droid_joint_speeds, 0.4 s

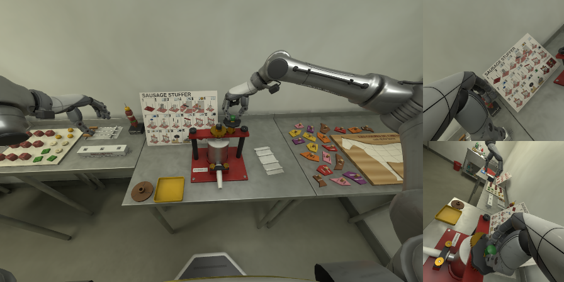R joints 74 62 -60 111 105 -58 -13, 614 -119 284, -4 5 -100, 26 97 4, 10, tips 16 37 133, 27 65 136, 7 62 134, -11 46 60. L joints 50 105 -54 135 62 -38 51, 558 379 314, 17 -5 -98, -95 26 -17, 60, tips 12 -13 134, 25 -89 135, 7 -89 136, -11 -90 132. Torso joints 802. Base. Head -3 46. Camera 136 -3 642, 69 -4 -72, -5 -100 0

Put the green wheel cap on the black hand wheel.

[0.00, 0.00, 0.00, -0.01, 0.00, 0.00, 0.00, 0.99, -0.008, -0.065, 0.028, 0.010, 0.039, 0.015, 0.003, 0.028, 0.015, 0.000, 0.000, 0.000, 0.00, 0.00, 0.00, 0.00, 0.00, 0.00, 0.00, 0.42, 0.000, 0.000, 0.000, 0.000, 0.000, 0.000, 0.000, 0.000, 0.000, 0.000, 0.000, 0.000, 0.000, 0.000, 0.000, 0.000, 0.00, 0.00]
